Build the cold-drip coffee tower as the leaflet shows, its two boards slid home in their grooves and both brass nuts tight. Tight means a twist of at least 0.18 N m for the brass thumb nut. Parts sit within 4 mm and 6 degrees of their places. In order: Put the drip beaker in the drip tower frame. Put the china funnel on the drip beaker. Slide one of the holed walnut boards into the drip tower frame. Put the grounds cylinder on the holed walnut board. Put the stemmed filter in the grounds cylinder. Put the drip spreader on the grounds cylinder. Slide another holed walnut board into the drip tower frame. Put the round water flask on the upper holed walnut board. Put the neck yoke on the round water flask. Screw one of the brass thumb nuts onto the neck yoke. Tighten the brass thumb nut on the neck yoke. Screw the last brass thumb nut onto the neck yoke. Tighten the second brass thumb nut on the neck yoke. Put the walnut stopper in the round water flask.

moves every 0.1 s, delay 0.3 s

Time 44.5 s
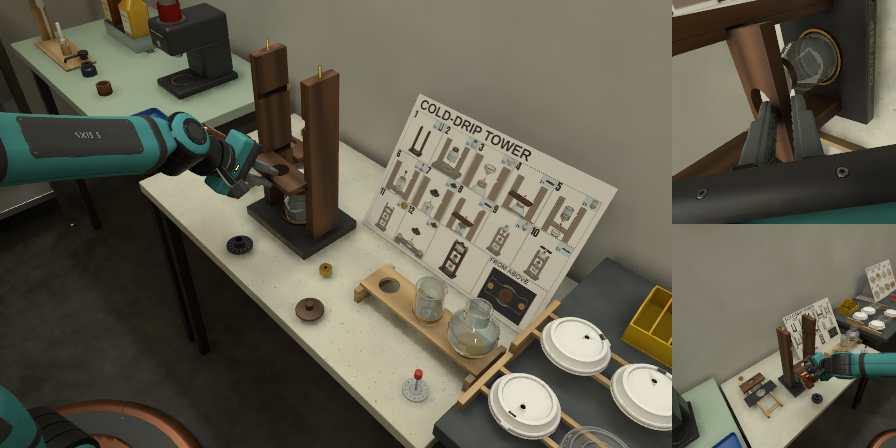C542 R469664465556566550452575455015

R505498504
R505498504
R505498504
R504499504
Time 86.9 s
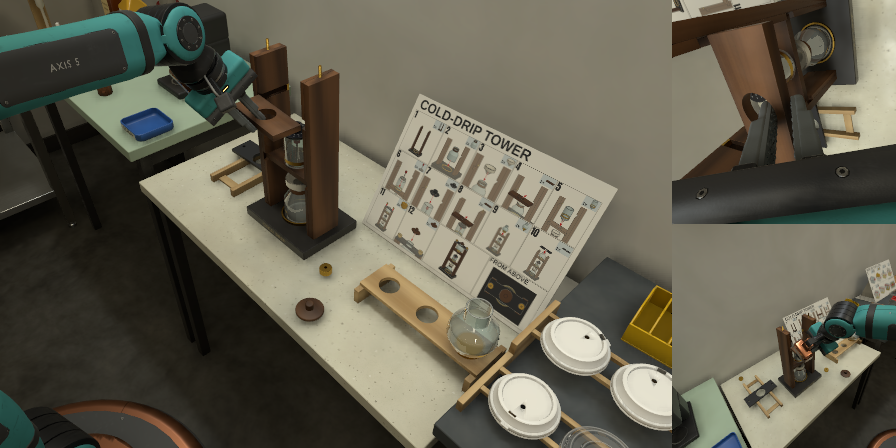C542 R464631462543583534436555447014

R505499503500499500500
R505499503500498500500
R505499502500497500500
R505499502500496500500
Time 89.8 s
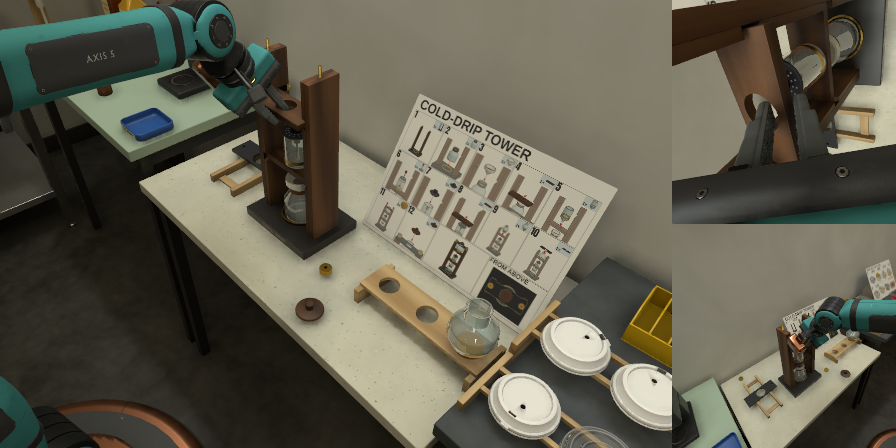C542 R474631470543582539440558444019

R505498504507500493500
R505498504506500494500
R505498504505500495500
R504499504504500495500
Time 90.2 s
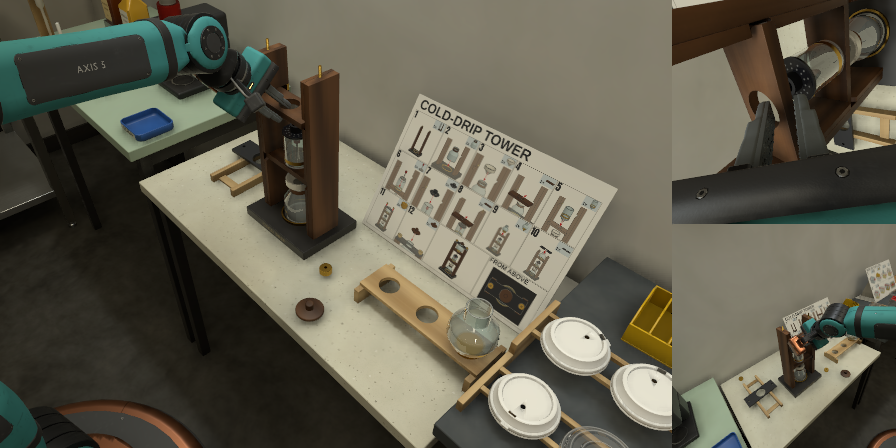C542 R475631471550573546446568450019

R503499503503500496500
hold
R501498500
hold
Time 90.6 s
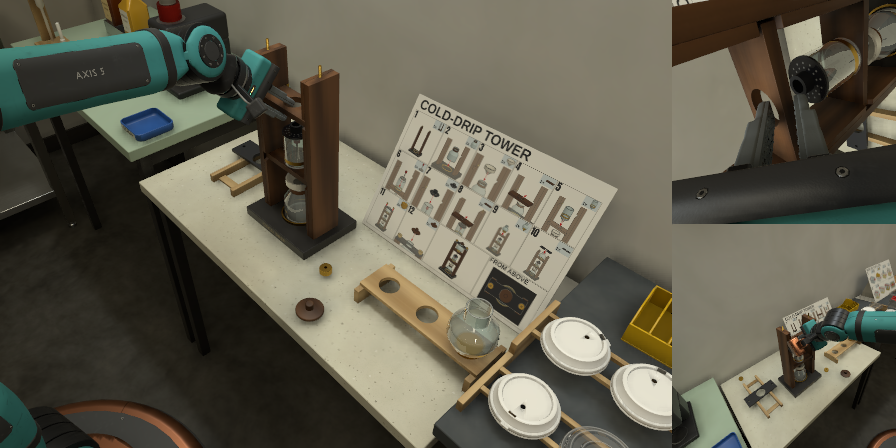C542 R477630473554567550451574454019

hold
hold
R499499499500500500505
hold
hold
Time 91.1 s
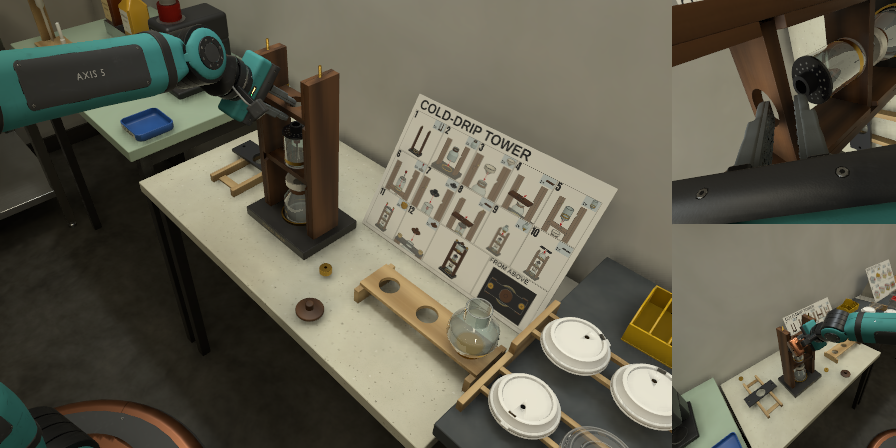C542 R478630474555566551452575455019

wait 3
R494492494
R488486487
R484482474500503502500
R485484462498506505500
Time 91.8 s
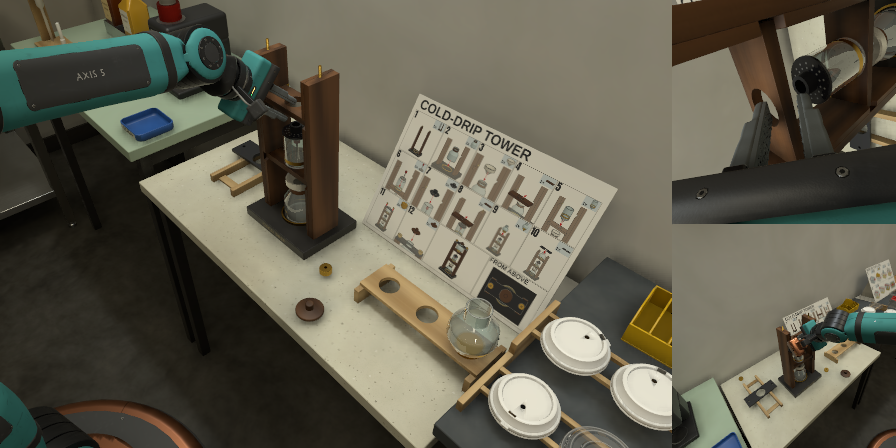C542 R478630473555566551452575455024

R493489448497510509500
R502494439495513512510
R515500437495516514500
R526505439495517514510
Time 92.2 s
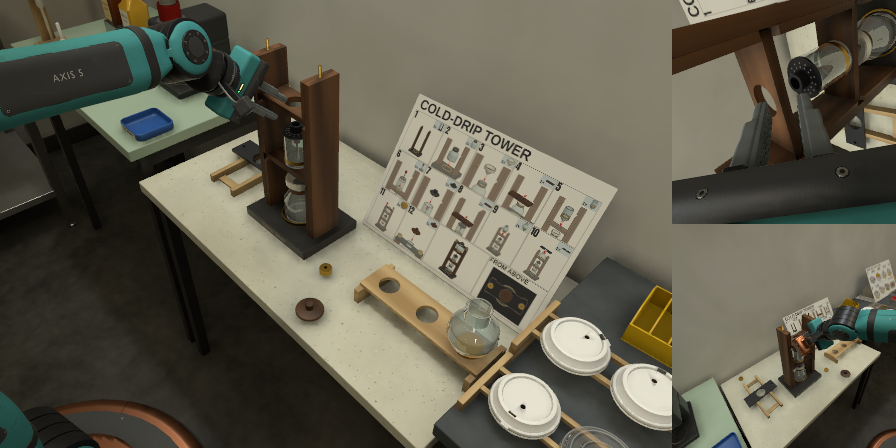C542 R473626466555568549449574456024

R537510444495518513500
R543513448495518512508
R547515452495518512500
R550516455495518511507
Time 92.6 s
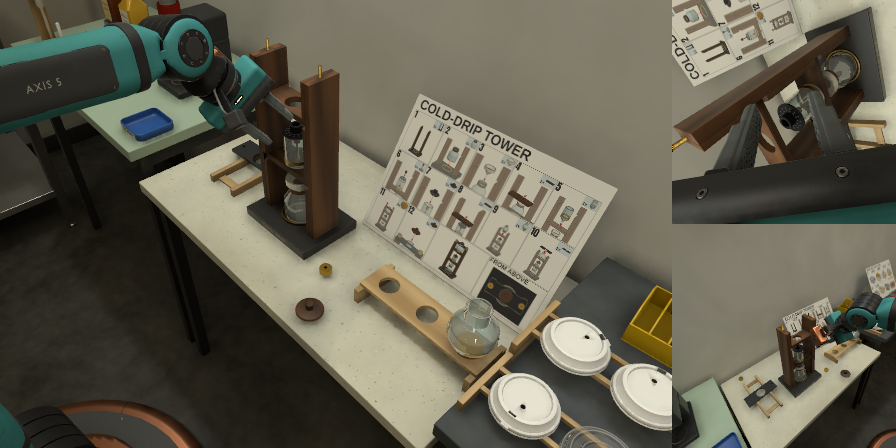C542 R477625445551578536431562463045

R552517458496518511500
R553518460496517510504
R553520462497517510500
R553521463497517510500
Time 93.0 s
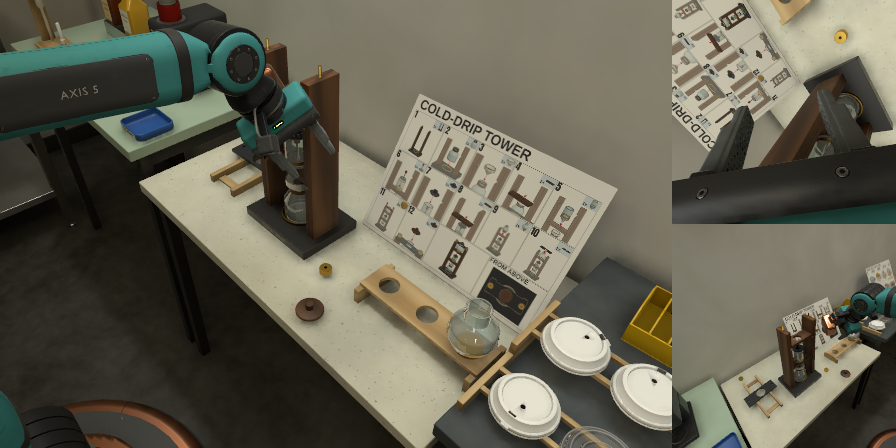C542 R493630428545587521416549476060

R553521464497517511500
R553522465497517511500
R552523466498517511500
R551524466499517511500
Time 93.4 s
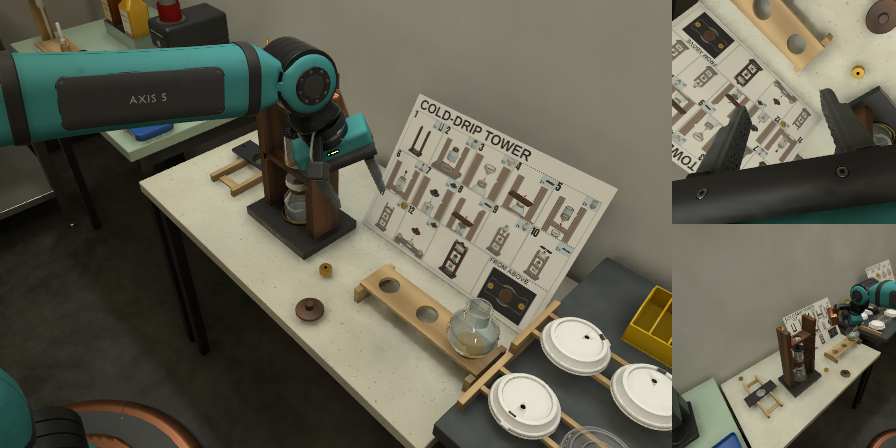C542 R512637415536593510407537493064

R551525466500516512500
R550525466500516512500
R548526466500516512500
R545526467501516512500
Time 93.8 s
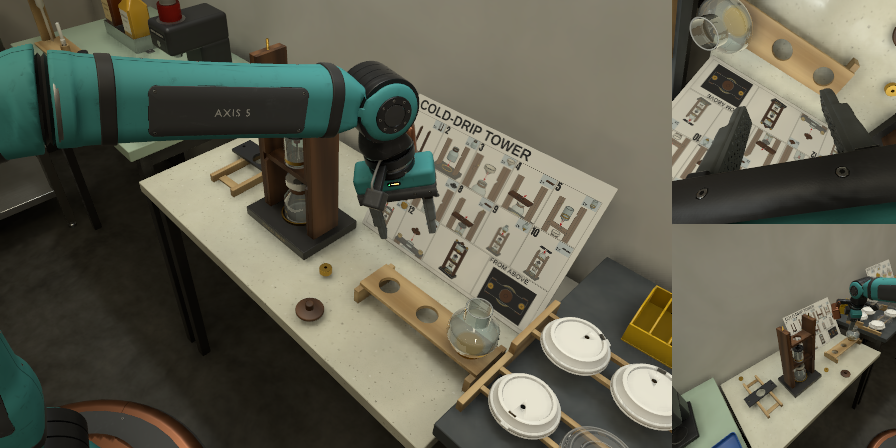C542 R530645403524597502403524511064

R539523471501514511500
R530518477501512509500
R517510486501507506500
R507503493
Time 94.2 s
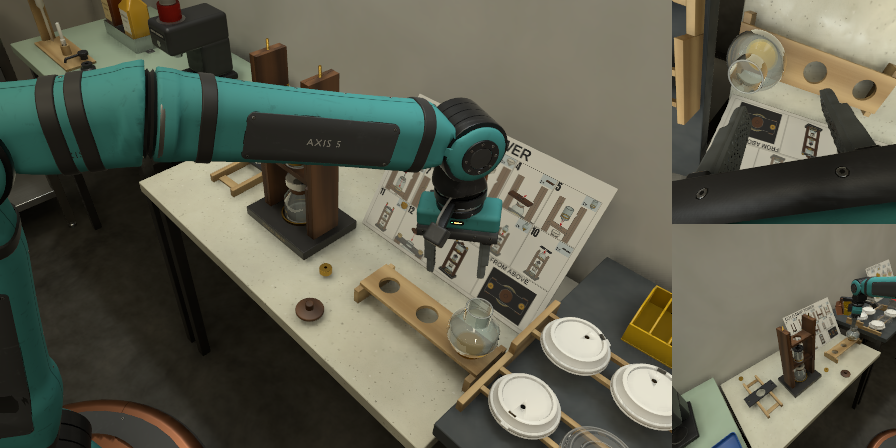C542 R548655392509600499405509530064

hold
hold
hold
R499509500500500499500
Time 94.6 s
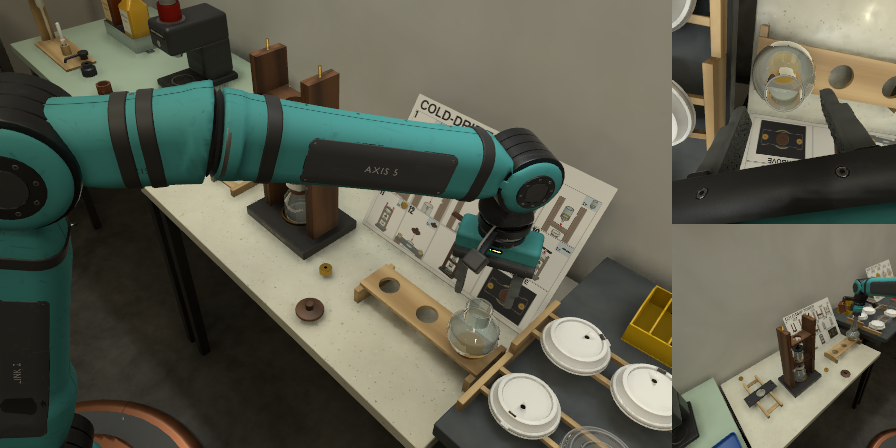C542 R556660386499600500408499540064

R498518500
R498524500
R499523500
R499519500
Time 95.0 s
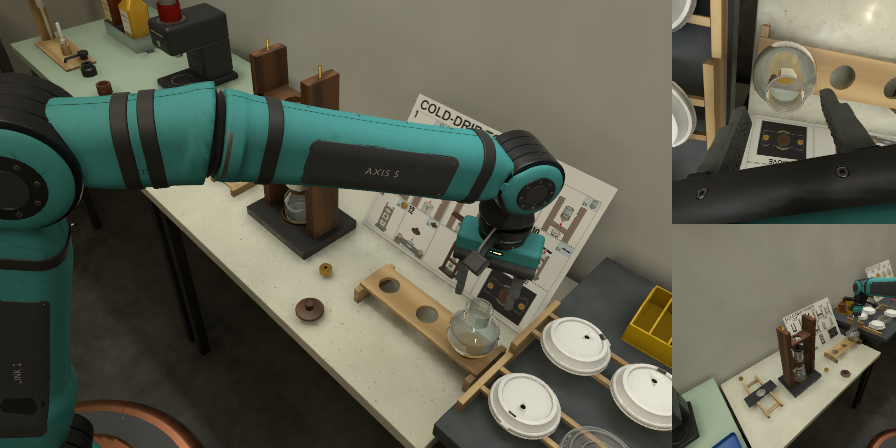C542 R557661386500600500408500540064

R499514500
R498507500
R498503500
hold
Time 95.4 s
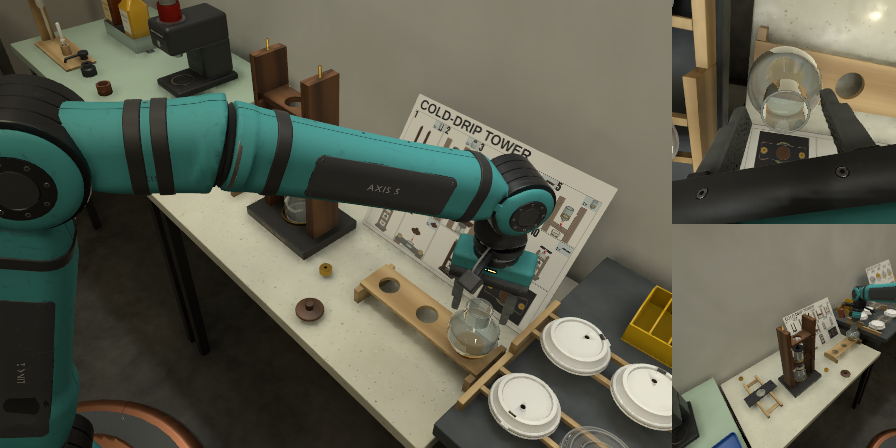C542 R557670386500600500408500540064

hold
hold
hold
hold
hold
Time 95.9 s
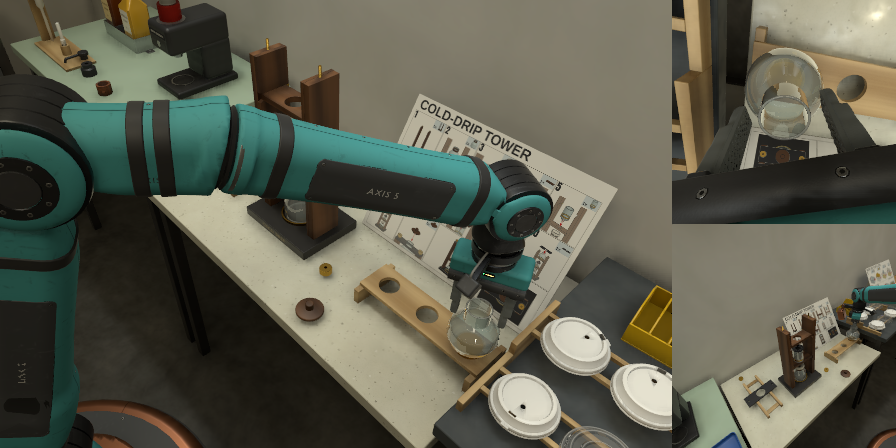C542 R556671386500600500408500540064

R498498500
hold
hold
R499498500
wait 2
R499498499499500500460
R499498499499500500460
R499498500500500500460
R499499500500500500460
hold
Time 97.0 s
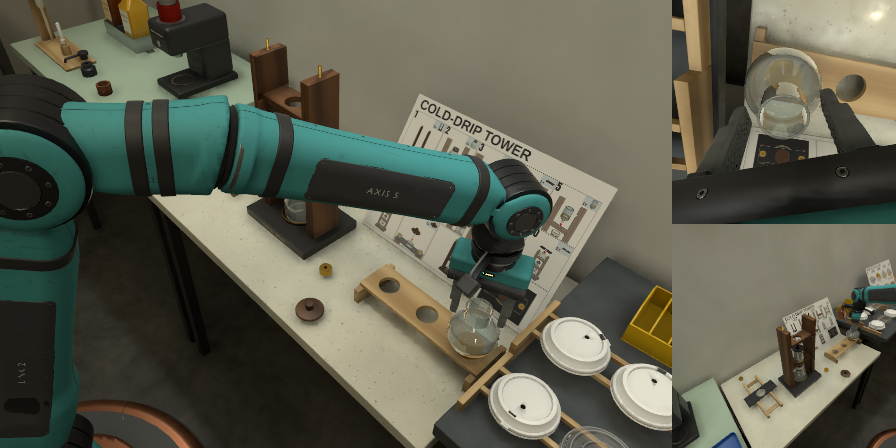C542 R556671386500600500408500540060

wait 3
R499487500
R497475500500501499500
R491463503500502499500
R483458506500503499500
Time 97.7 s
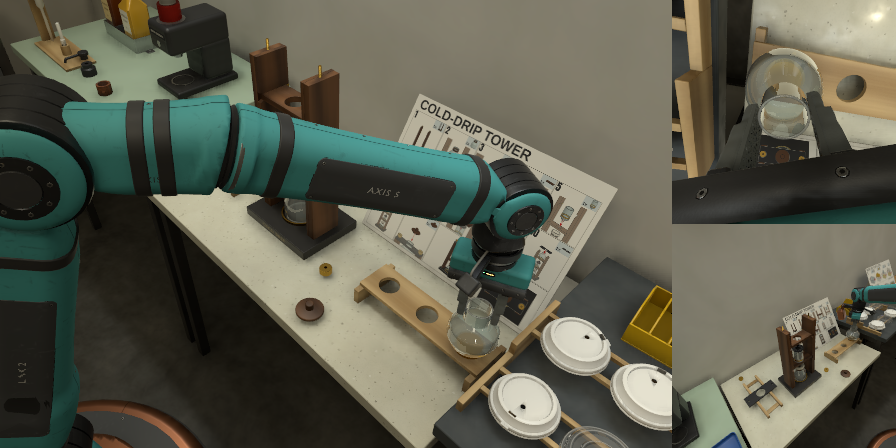C542 R556671386500600499408500540041

R471455512500505500500
R461454516500508500500
R455453519500509500500
R453453520500509500500
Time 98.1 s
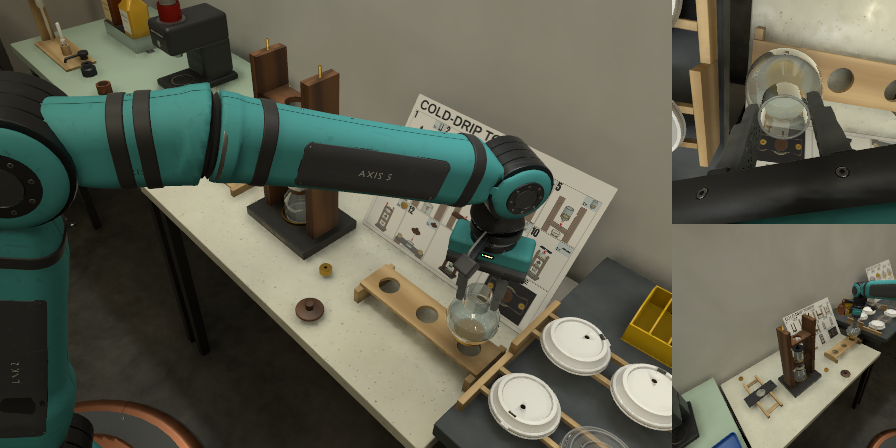C542 R554661387501600499409501542041

R454453522501509500500
R454453523501509500500
R455453525500508500500
R455453526500507500500
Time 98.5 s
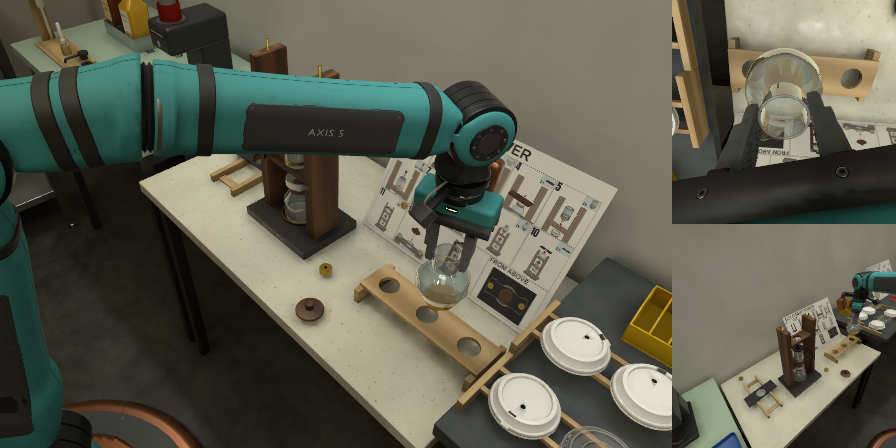C542 R540645393501600499414501551041

R456453527500507500500
R456454528501507500500
R457454530501506500500
R458454531500506500500
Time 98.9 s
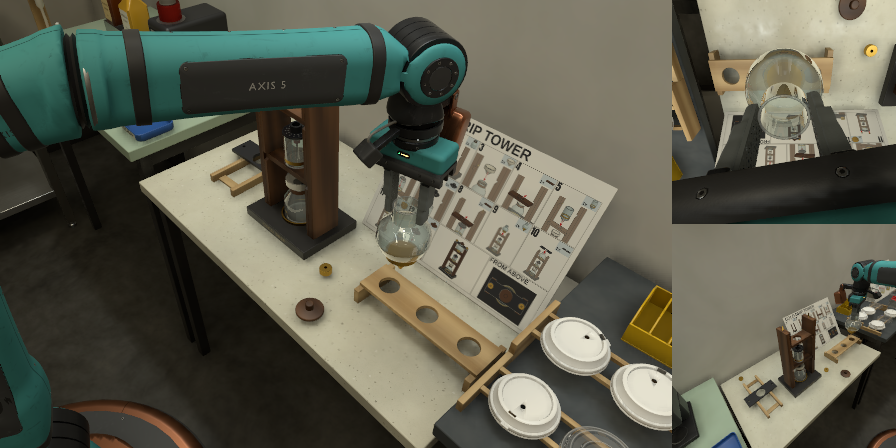C542 R524629402501600499419501559041

R459454533500506500500
R460455535500505501500
R460456537501505501500
R461457539501504500500
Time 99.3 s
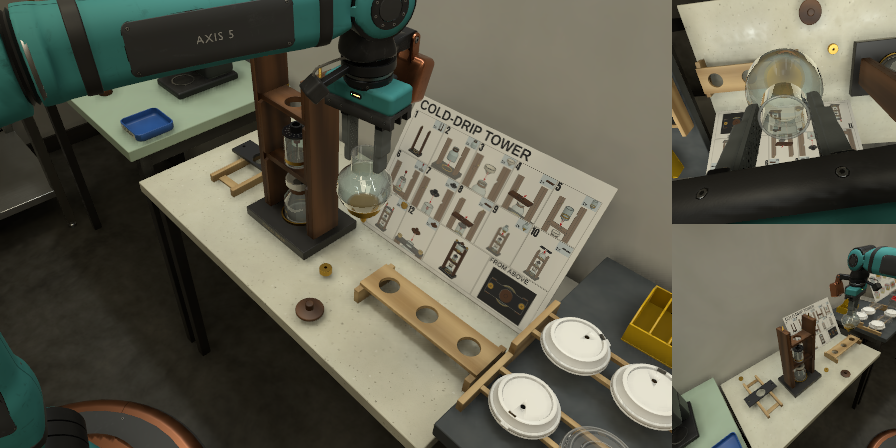C542 R509614412501600499424501565041

R462459541500504500500
R464461544500503500500
R466463547500503500500
R467466550501503500500
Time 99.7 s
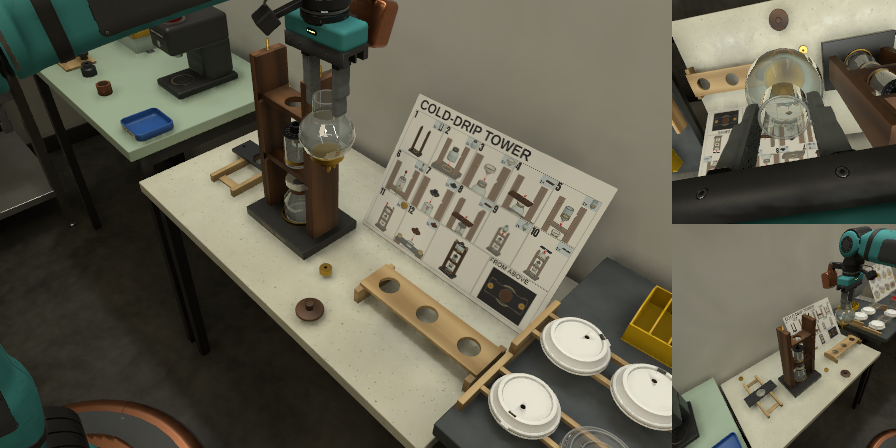C542 R495599424501600499429501570041

R470470554
R474478558
R482492562
R490507562
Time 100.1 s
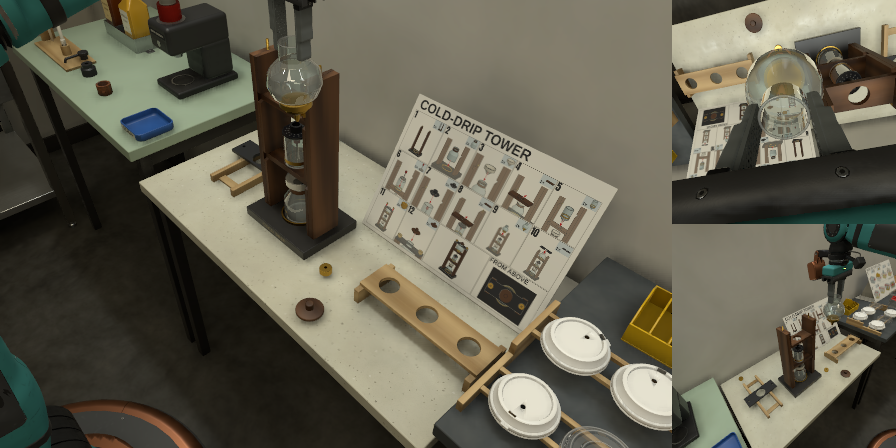C542 R482586440501600499431502573041

R501525556
R510537547
R515541535
R514536524
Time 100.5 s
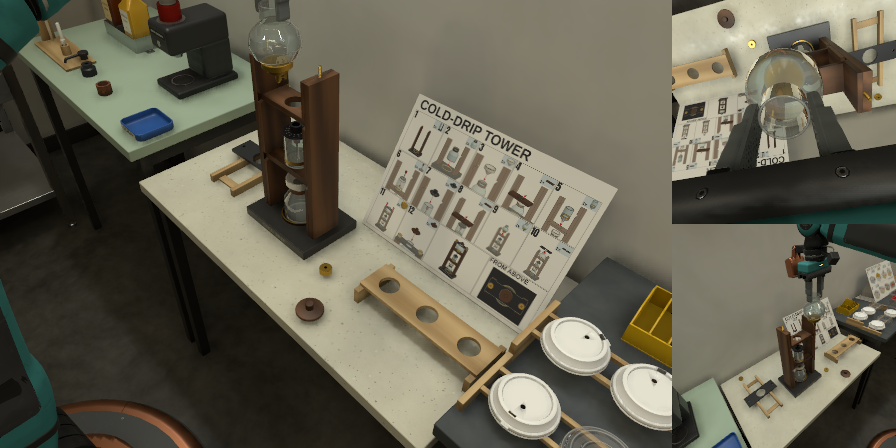C542 R475582461501600499432501573041

R509522513
R504510505
R501501501
hold
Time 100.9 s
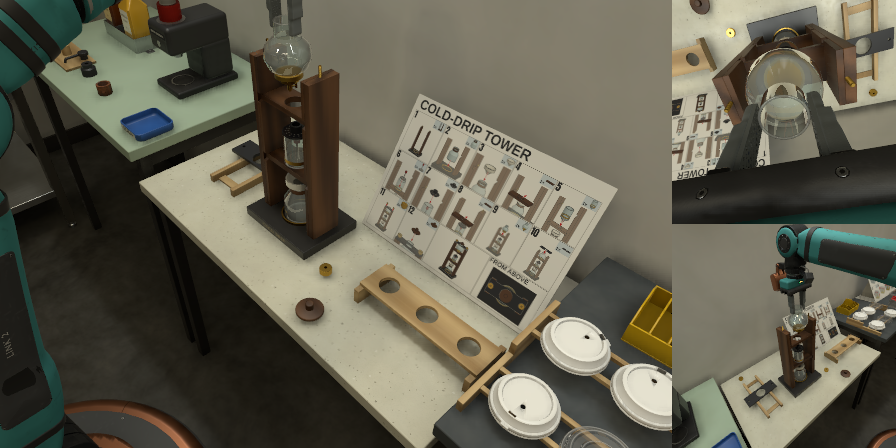C542 R479595475501600499432501573041

hold
hold
hold
R500499499
hold
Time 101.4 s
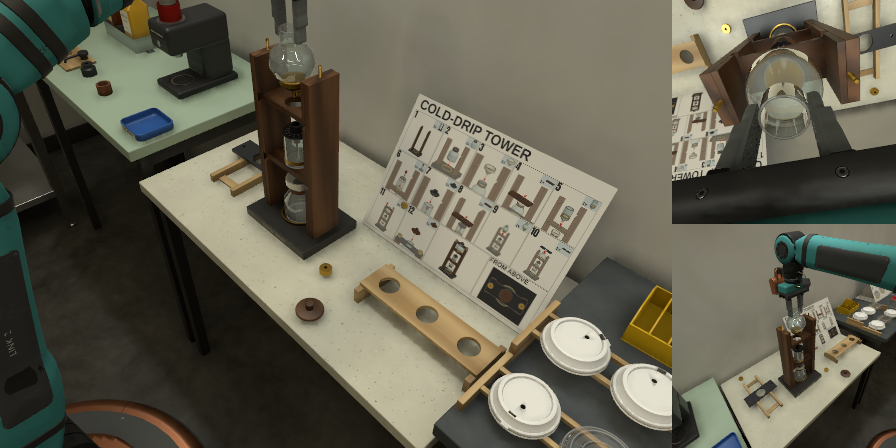C542 R480598476501600500432501573041

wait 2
R498505499
R498512498
R498518498
R499518498
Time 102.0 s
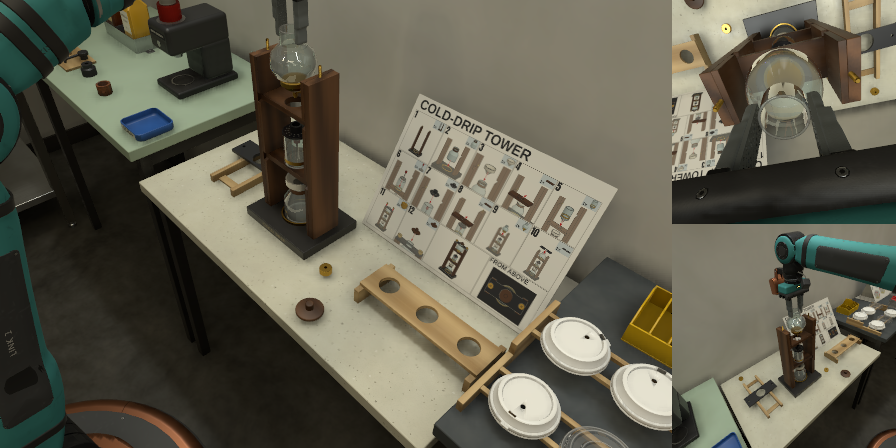C542 R480598476501600500432501573041

R499515499
R499512499
hold
hold
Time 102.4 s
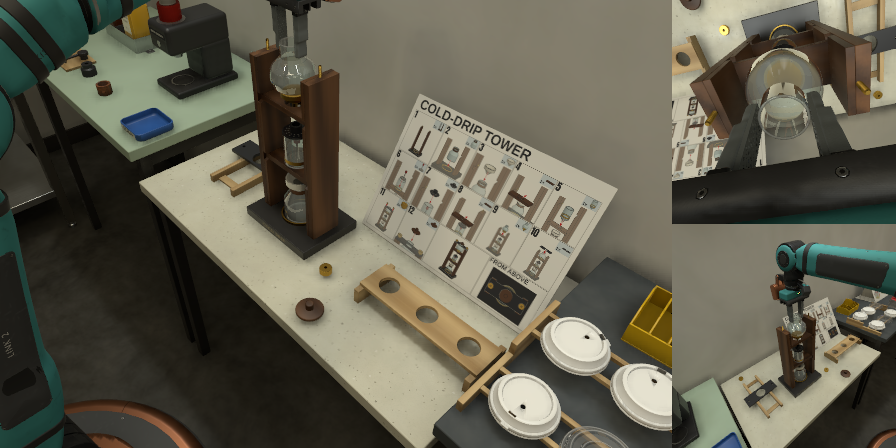C542 R480604476501600500432501573041

hold
hold
R499499499500500500512
hold
hold
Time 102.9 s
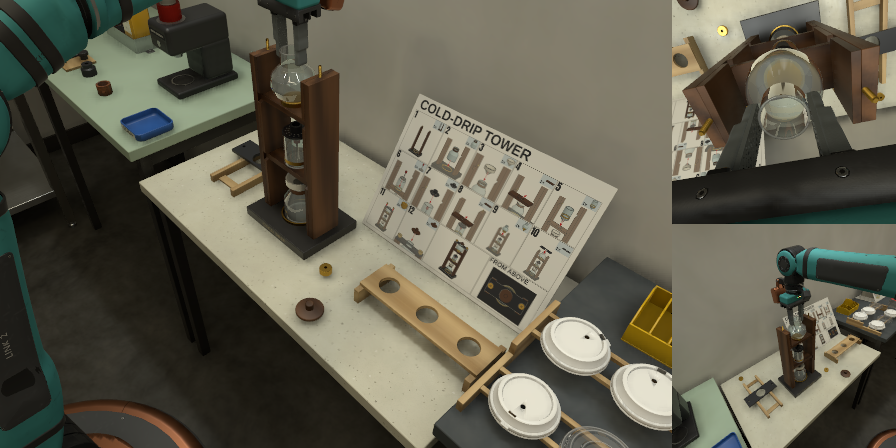C542 R480607476501600500432501573041

hold
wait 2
R498486501
R495474505500498500500
R486468515501493500500
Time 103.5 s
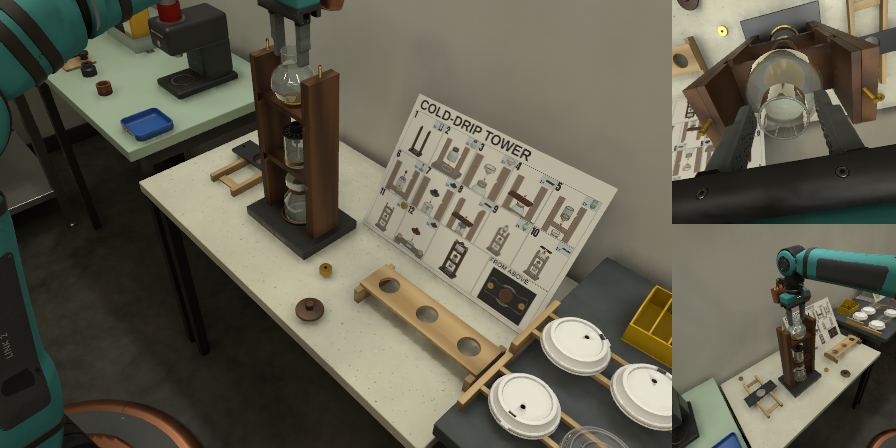C542 R480607476501600500432501573053

R477471527501487500500
R469479537501482500500
R466488544501479500505
R468499545501477501500
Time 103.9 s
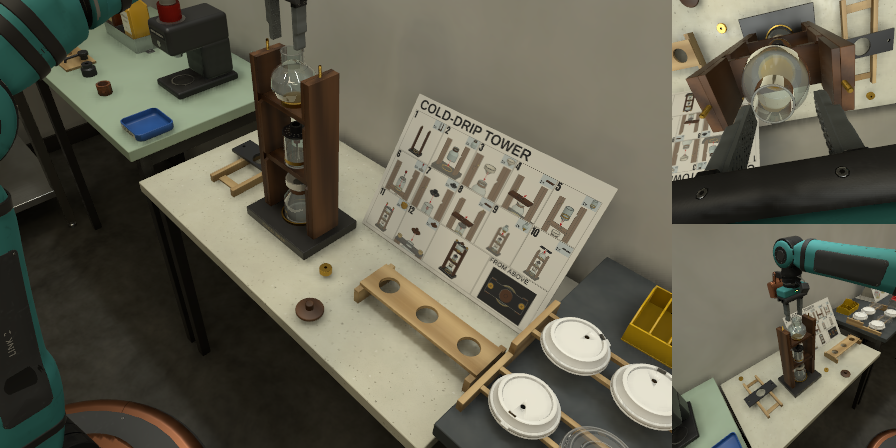C542 R477599479501600500429500570053

R471510545500477502508
R475523542500477502500
R479533540499478502504
R482542536499478502500
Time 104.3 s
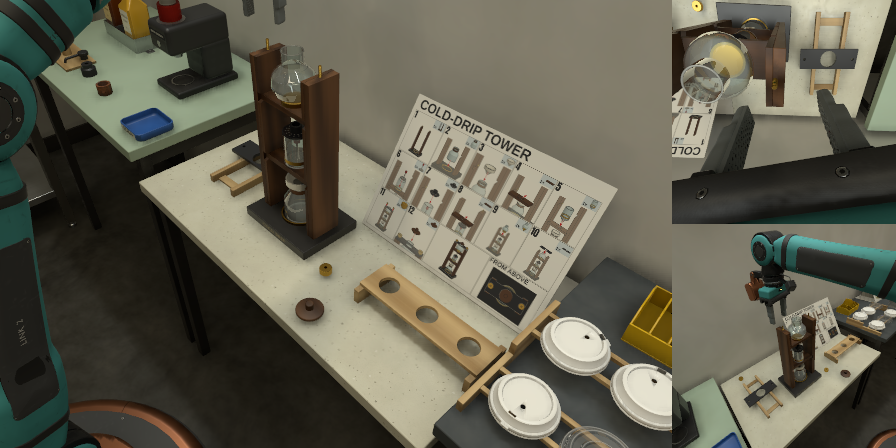C542 R466596494501600501413500549063

R486548533499478502503
R489553529499477502500
R491555525499477501500
R492559522499477501500
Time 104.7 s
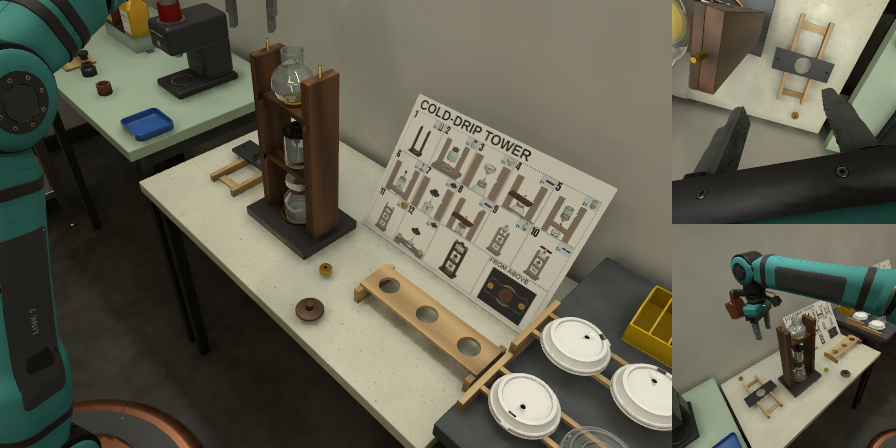C542 R459608508498600499403499524070

R494561520500478501500
R496561517500478500500
R497561514501477500500
R497561511501477500500
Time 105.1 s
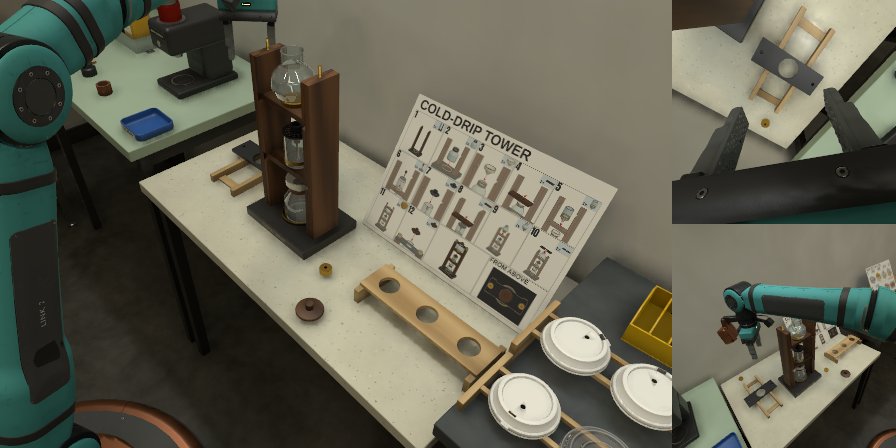C542 R455629518497600497400497495070

R498560509501477500500
R498560508501478500500
R499559507502478500500
R499558505502478500500
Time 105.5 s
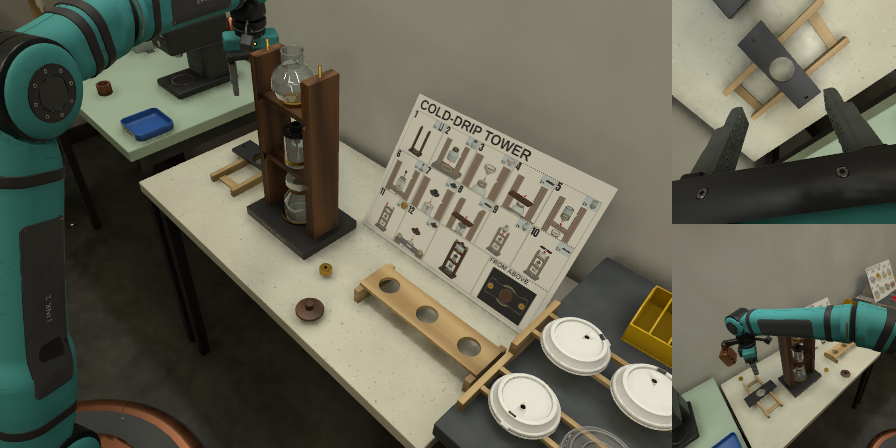C542 R454651523498600496405497468070

R499556504503478500500
R499549503502481500500
R499538502502485500500
R499522501501491500500
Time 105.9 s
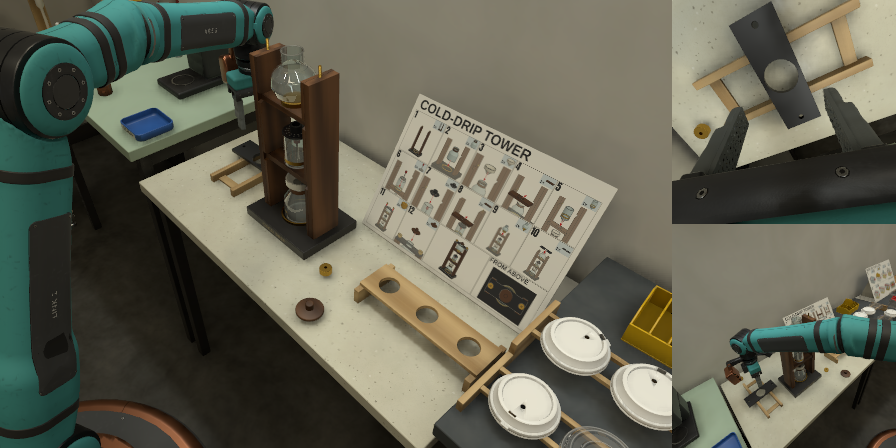C542 R454672526499600498418498443070

hold
hold
hold
hold
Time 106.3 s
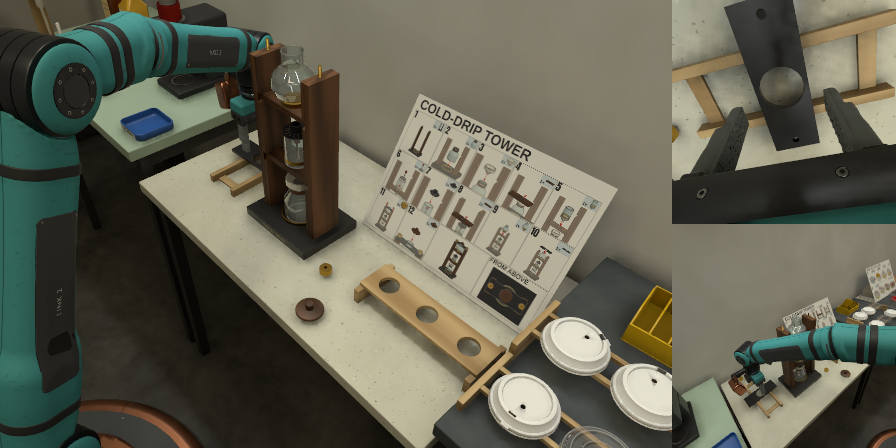C542 R454686527499600499429499430070

hold
R501508499501499499500
R502517499
R502523499
R502523499
R501519498
R500513499
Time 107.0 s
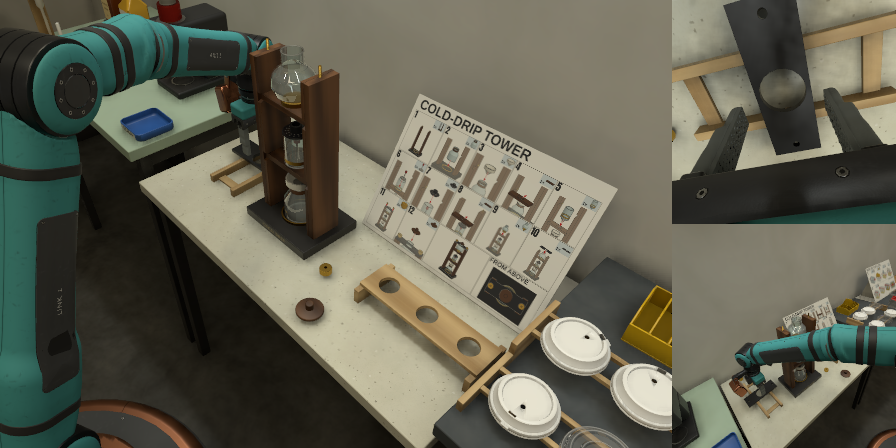C542 R454688527500600500429500429070

R500507499
hold
hold
hold
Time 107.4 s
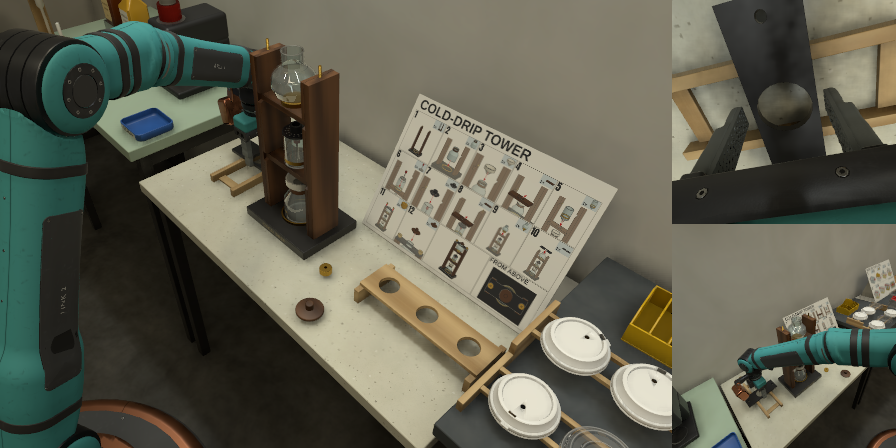C542 R454696527500600500429500429070

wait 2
R500498499500500500460
R500498499500500500460
R500499499501500500460
R500499499501500500490
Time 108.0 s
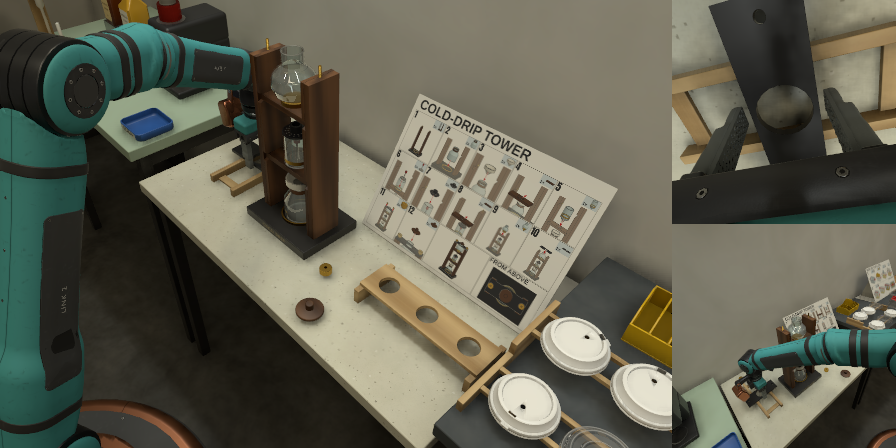C542 R454697527500600500429500429070

R500499499500500500490
R500499499500500500490
hold
hold
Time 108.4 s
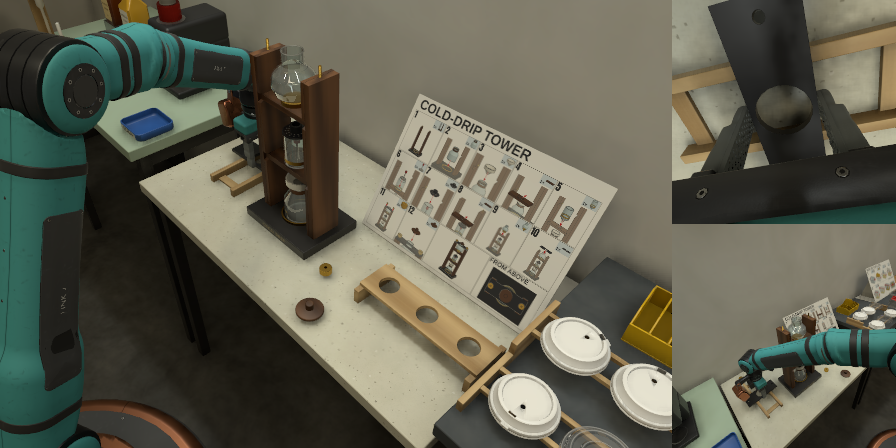C542 R454697527500600500429501429058

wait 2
R501486499
R503472499
R509454499
R515445499
R520439498
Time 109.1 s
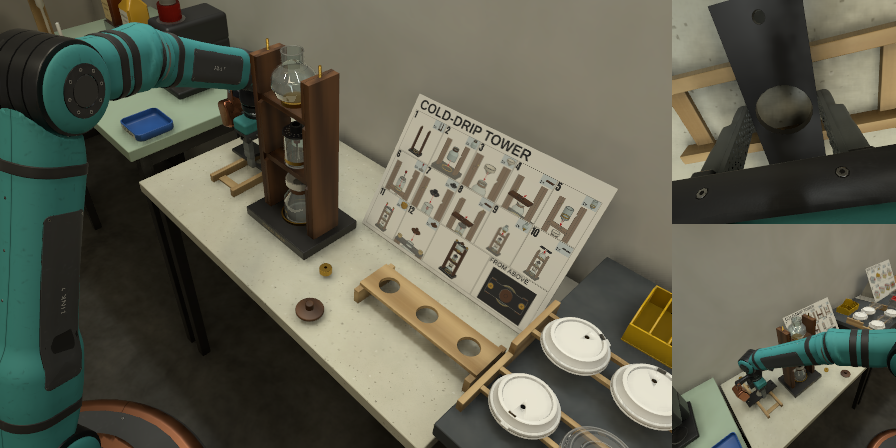C542 R454696527500600500429500429058

R522437498
R522436496
R523436494
R523437491
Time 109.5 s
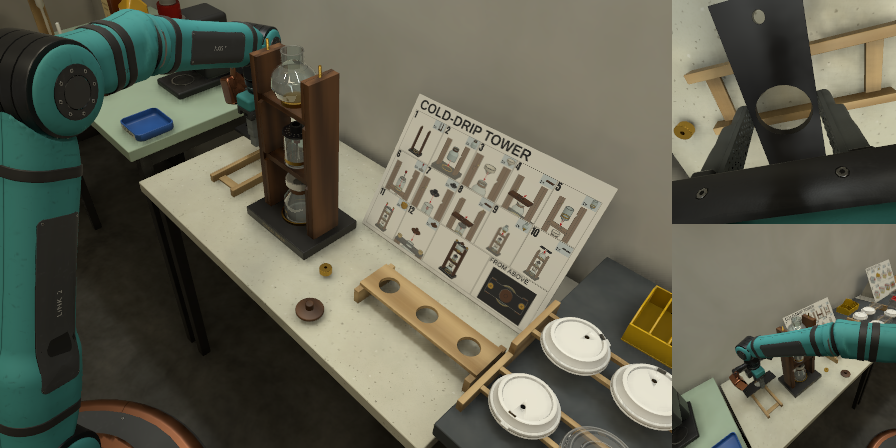C542 R459679527500600500429500429058

R523437489
R523438487
R523438485
R522439481500501500500
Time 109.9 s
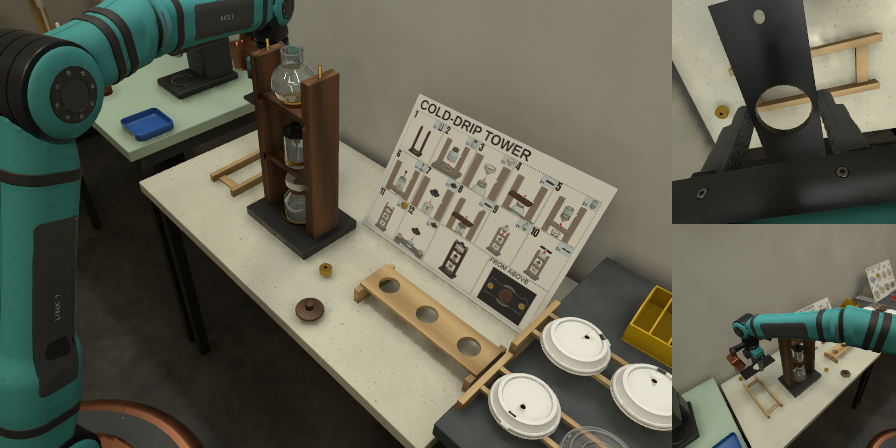C542 R467657525500600501429501429058

R522440477
R521442473500502500500
R521443470
R521446466499502500500
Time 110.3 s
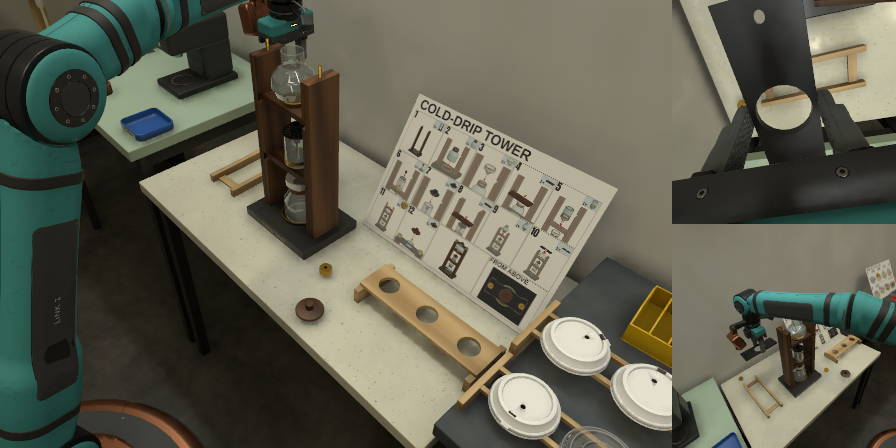C542 R475635520500600501429501429058

R521449462
R520454457500502500500
R519459452500502499500
R517468445
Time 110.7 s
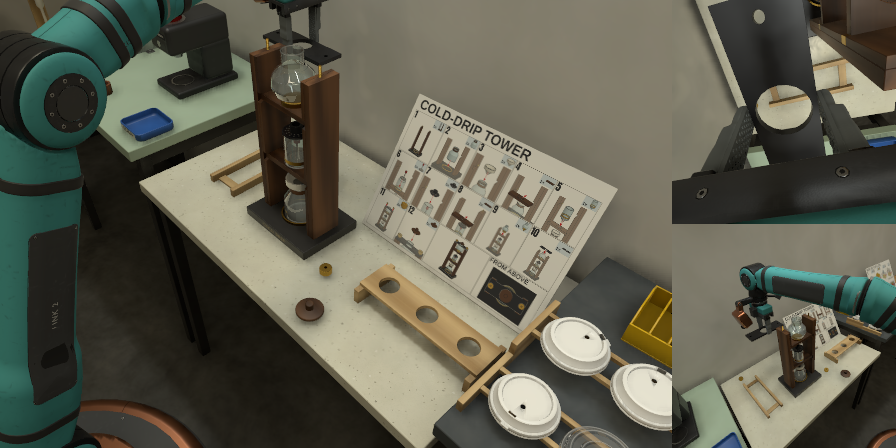C542 R483615510500600501428500431058

R515479442
R511493447
R507502457
R503505474
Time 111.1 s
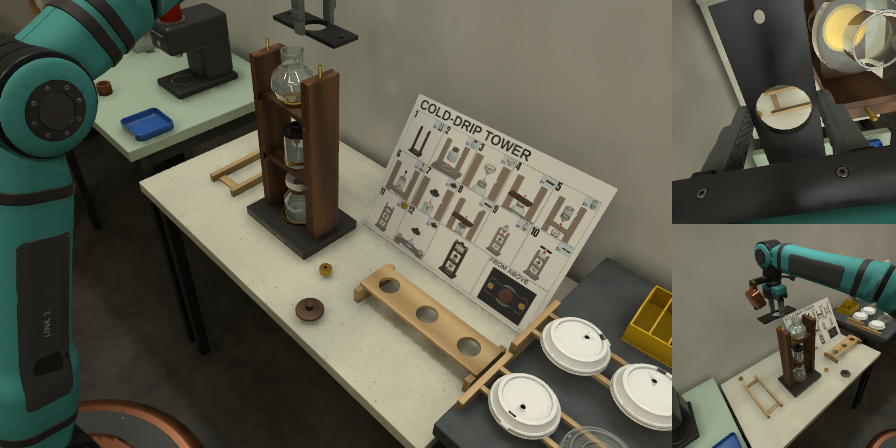C542 R490601494500600501427501432058

R500503488
hold
hold
hold
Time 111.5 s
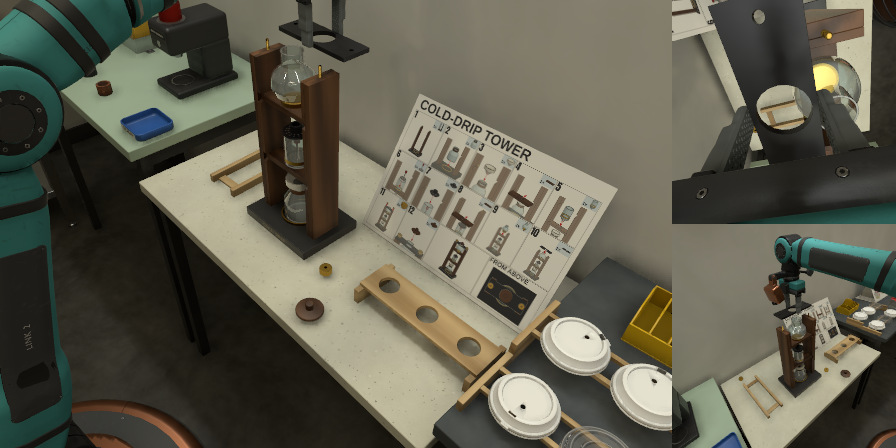C542 R494600478500600501426501432058

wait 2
R489499498
R479499496
R470498495
R468498495
